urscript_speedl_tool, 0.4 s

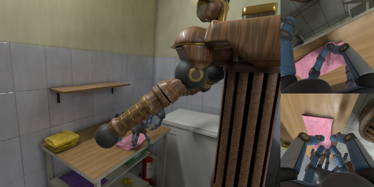R 91 489 1246, -46 88 -9, 31 6 -95, 30, tips 0 -25 179, 25 0 179, 0 24 179, -25 0 179. L -25 558 1093, -11 99 4, -30 1 -95, 2, tips 0 12 179, 115 0 177, 0 -9 180, -115 0 177. Base. Camera 592, 0 17 98, 100 -3 0

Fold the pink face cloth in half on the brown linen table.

speedl(in_tool([0.000, 0.000, 0.000, 0.00, 0.00, 0.00]), a=5) # right
rq_move(216) # right
set_thumb([0.000, 0.000, 0.000]) # right
set_index([0.000, 0.000, 0.000]) # right
set_middle([0.000, 0.000, 0.000]) # right
set_ring([0.000, 0.000, 0.000]) # right
speedl(in_tool([0.006, 0.003, -0.003, 0.00, 0.37, -0.07]), a=5) # left
rq_move(255) # left
set_thumb([0.000, 0.000, 0.000]) # left
set_index([0.000, 0.000, 0.000]) # left
set_middle([0.000, 0.000, 0.000]) # left
set_ring([0.000, 0.000, 0.000]) # left
set_base([0.000, 0.000, 0.000])
